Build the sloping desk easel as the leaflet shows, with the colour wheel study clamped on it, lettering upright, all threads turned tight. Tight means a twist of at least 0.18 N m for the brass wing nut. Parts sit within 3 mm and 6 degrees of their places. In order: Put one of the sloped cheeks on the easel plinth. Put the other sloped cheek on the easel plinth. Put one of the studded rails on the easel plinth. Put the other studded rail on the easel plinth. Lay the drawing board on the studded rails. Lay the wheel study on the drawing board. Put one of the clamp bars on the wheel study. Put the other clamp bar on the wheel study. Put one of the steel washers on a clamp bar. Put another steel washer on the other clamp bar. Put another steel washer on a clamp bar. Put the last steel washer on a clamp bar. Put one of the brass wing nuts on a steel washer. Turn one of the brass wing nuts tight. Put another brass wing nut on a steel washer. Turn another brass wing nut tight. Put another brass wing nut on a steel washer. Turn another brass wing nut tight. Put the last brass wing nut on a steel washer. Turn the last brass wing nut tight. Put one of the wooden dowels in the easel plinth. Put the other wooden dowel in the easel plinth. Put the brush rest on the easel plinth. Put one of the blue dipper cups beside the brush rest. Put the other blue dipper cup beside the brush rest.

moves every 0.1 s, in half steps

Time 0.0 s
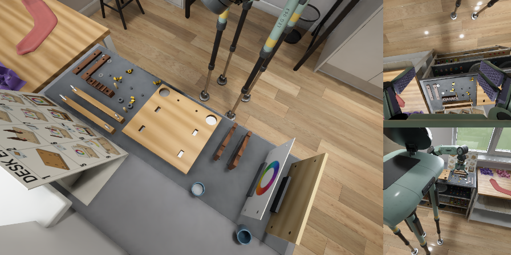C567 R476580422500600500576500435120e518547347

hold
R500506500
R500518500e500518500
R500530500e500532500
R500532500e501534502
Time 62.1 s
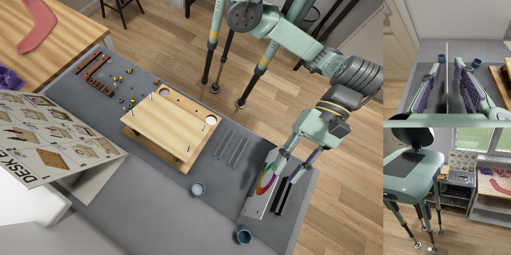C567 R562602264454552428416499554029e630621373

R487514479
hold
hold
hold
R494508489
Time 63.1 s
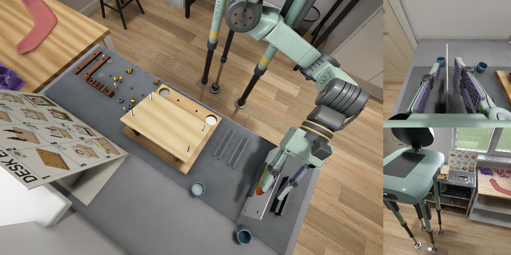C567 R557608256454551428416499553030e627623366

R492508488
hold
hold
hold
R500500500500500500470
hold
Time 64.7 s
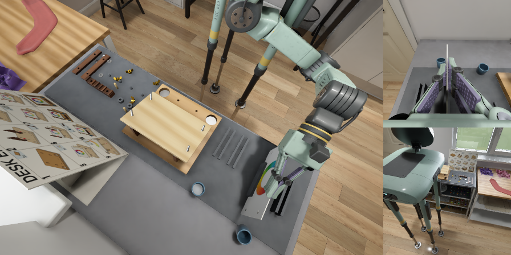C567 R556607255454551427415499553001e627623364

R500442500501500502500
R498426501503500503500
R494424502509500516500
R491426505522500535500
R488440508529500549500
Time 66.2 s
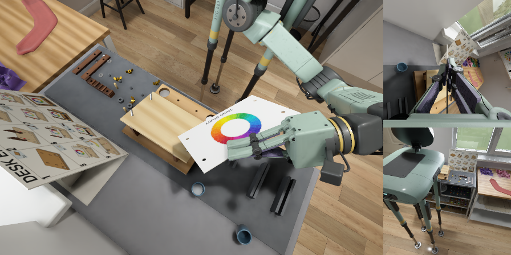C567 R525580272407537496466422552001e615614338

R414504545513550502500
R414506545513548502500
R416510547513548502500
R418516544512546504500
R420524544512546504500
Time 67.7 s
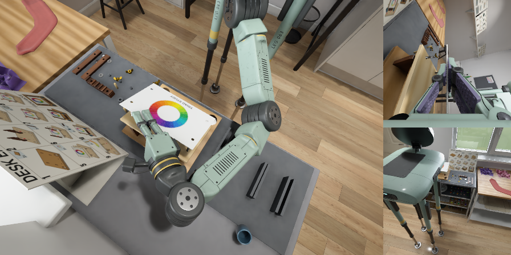C567 R473605299453520586521408533001e562620309

hold
hold
hold
R499514496501500502500
R496526495503500501500
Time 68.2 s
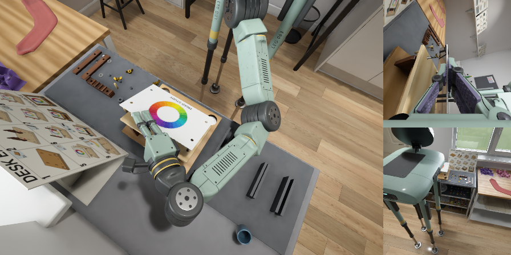C567 R473607299453520586522408534001e561621309

R494530494503500501500
R496526495
R496522495
R496520495
R497520497
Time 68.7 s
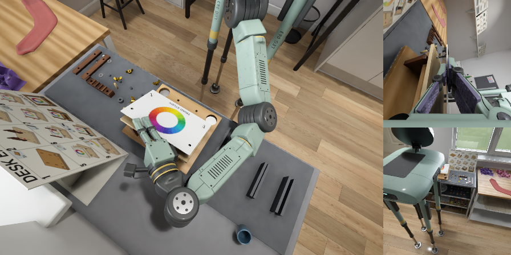C567 R472613298452519586522408533001e560623310

R499516496
R499510498
hold
hold
hold
R500500500500500500510
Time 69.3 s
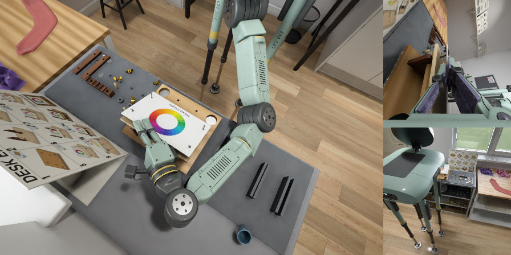C567 R472615297452520586521408533001e559624310

R500500500500500500507
hold
hold
R493498498501496502500
R482492491501492504500
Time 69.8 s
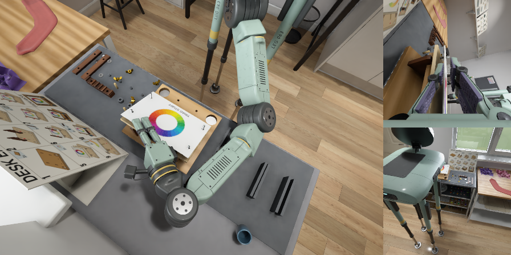C567 R471615297451519585522408533013e559624310

R475488487504488505500
R472484486504484505500
R480480492504486505500
R494470502
R503472508
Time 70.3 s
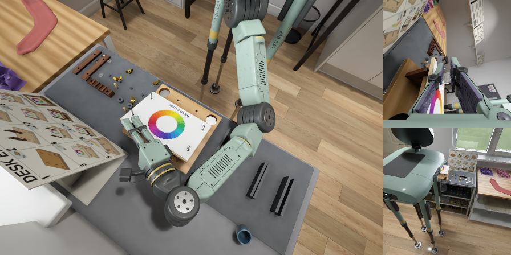C567 R466609295443515581522408533013e559625310

R504484505
hold
hold
R500480500500500500519
R498462501
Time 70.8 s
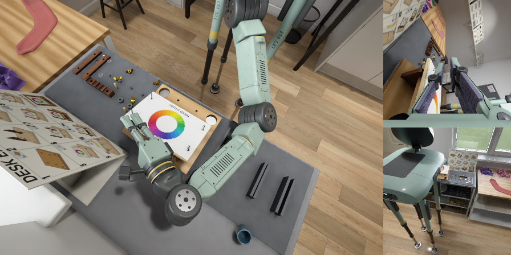C567 R466605296443515580522408533014e560624310

R493452511497500497500
R482462523495498491500
R460484551491498480500
R439510577486496471500
R429526591482494466500
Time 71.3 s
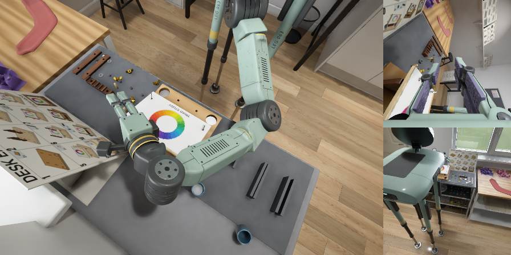C567 R457601308445531577506409540032e560618308

R425528597478492459500
R425528597474488454500
R426530594472486453500
R426530594470482453500
R426530594469480451500
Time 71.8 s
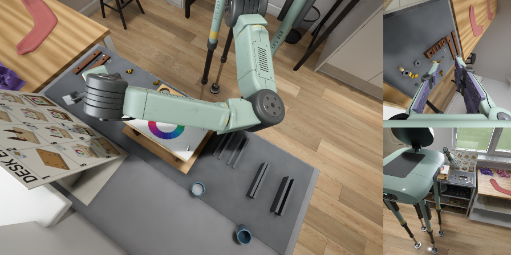C567 R437609333458568560465427559032e550599303

R425528597467476452500
R423528597463474453500
R425528592463474458500
R424526595463474460500
R426526594465474465500
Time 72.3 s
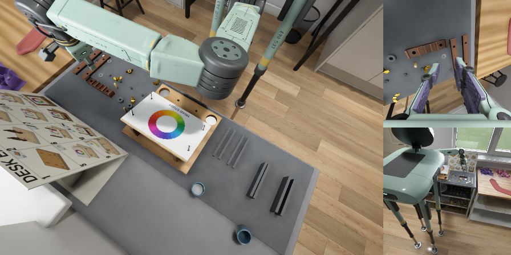C567 R417616358482595527429468563032e518569310

R427524596465476470500
R426524594468478475500
R428526589472480480500
R449536563479486486500
R469546540484492491500
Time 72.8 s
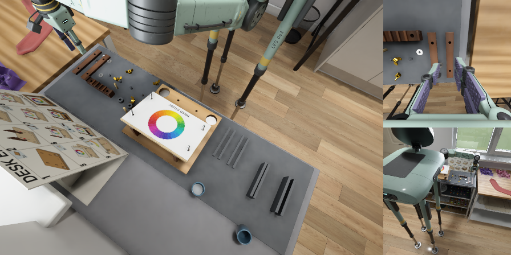C567 R401624379499600502416498555032e484560336

R486546515
R495540504498498501500
R500524500
hold
hold
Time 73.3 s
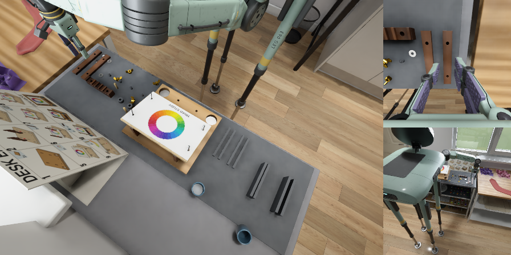C567 R400631380500600500415500553032e480563339

hold
R499520498
R500542500
R498550501
R499542503
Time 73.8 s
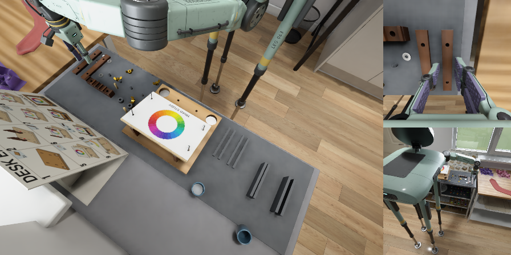C567 R400639380500600500415500553032e480566338

R500526500
hold
hold
hold
R500500500500500500468
hold
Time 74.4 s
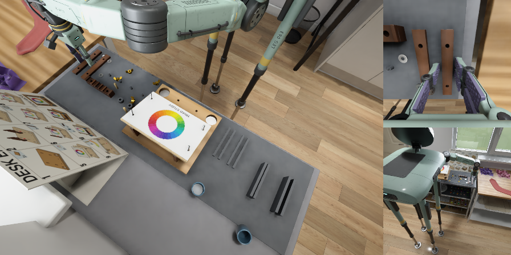C567 R400641380500600500415500553031e479568338

hold
hold
hold
hold
hold
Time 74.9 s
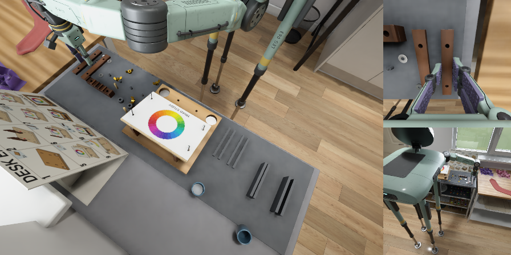C567 R400641380500600500415500553021e479568338

hold
R500496500
R500480500
R500460500
R500434500
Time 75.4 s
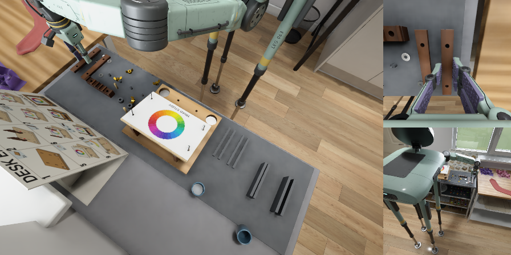C567 R400637380499600500415500553021e480566338

R499416498498500501500
R503394497496500501500e511462507
R513386489496500501500e516470497
R542406469496500501500e539474470
R570434445496500501500e563486441
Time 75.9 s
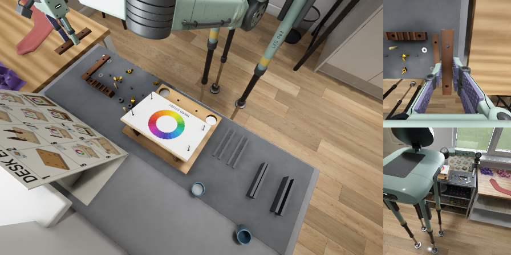C567 R404612377498600497415499553021e485557337

R590468430494500502500e581496427
R599486425494500502500e595496424
R603498424494500500500
R601498424496500499500
R602498422496500501500
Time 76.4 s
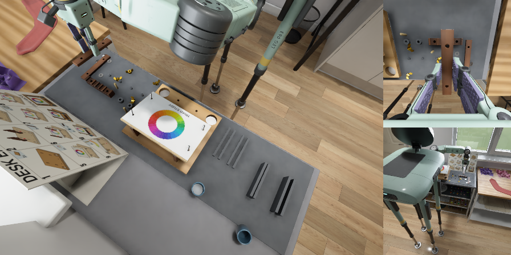C567 R429607358495600492416500554021e510555319

R603498424494500502500
R603498424494500502500
R601498424494500502500
R601498424494498502500e621516479
R603500424494498502500
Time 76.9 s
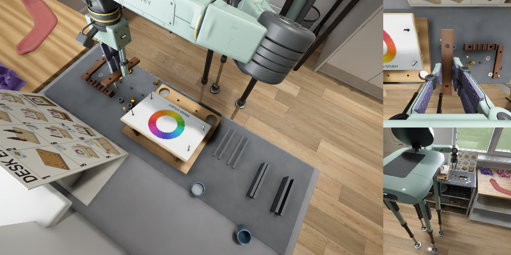C567 R455606339491599487415499553021e543555310

R603500424494500502500
R603498424494500500500
R602498426494500502500
R603498424494500502500e627520527
R603498424496500501500
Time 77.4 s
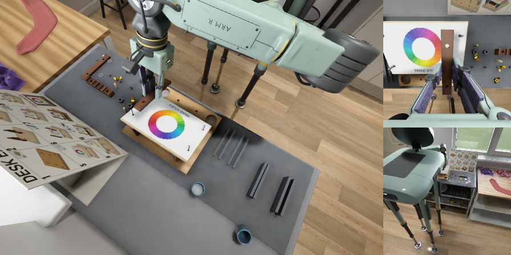C567 R482605319488598482415500553021e576562312

R601496424496500501500
R601498424496500501500
R599500425496500501500
R587506433496500501500
R568514444
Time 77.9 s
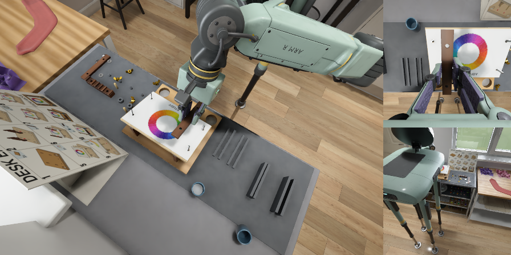C567 R507605300486597479416499554021e602571323

R538526462497498499500
R510532480
R497524492
hold
hold
